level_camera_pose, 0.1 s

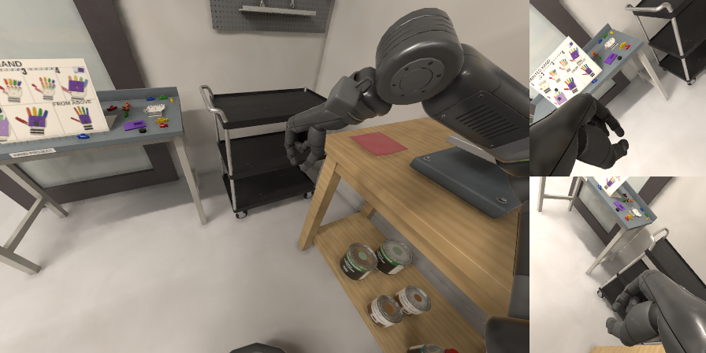R 82 221 297, 0 100 0, -68 0 74, 3, tips 16 33 124, 16 58 125, 6 44 74, -10 40 66, -21 39 60. L -481 176 200, 0 100 0, 24 0 -97, 0, tips 16 -35 123, 17 -55 124, 6 -44 73, -10 -40 66, -21 -39 59. Base. Head -14 32. Camera 420, 3 66 75, 100 -4 0
R520555324500600500432500574003t500500500i500500500m500500500r500500500l500500500 L380544300500600500524500403000t500500500i500500500m500500500r500500500l500500500 B500500500 E500500

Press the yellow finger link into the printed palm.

R520555324500600500432500574000t501516495i502484494m500500498r500501498l500500498 L380544300500600500524500403006t500503502i499494502m500500501r500500501l500500501 B510498507
